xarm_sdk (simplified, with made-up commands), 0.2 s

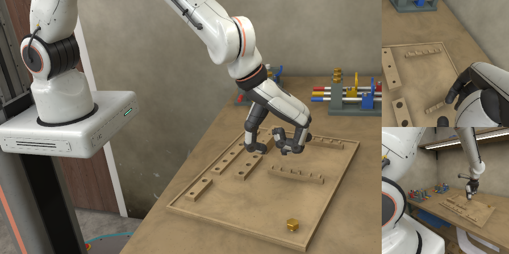R 639 -49 69, -20 -8 -98, 90 39 -21, 16, tips 24 41 154, 24 93 156, 9 62 105, -14 57 94, -30 55 84. Base. Camera 798 -847 541, -36 83 -42, 93 34 -13
arm.set_servo_cartesian([638.6, -49.5, 68.9, -167.7, -0.2, 113.4])
arm.set_gripper_position(98)
arm.move_thumb(24.1, 40.6, 154.4)
arm.move_index(24.2, 93.1, 156.3)
arm.move_middle(9.2, 62.0, 105.4)
arm.move_ring(-13.9, 57.2, 93.9)
arm.move_little(-30.3, 55.4, 84.5)
base.move(0.0, 0.0, 0.0)

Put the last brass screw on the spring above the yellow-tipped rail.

arm.set_servo_cartesian([650.7, -82.0, 64.5, -169.7, -0.1, 122.0])
arm.move_thumb(24.2, 40.5, 154.4)
arm.move_index(24.3, 93.2, 156.1)
arm.move_middle(9.2, 62.2, 105.6)
arm.move_ring(-14.0, 57.2, 93.9)
arm.move_little(-30.1, 55.6, 84.4)
base.move(0.2, 0.1, 0.0)
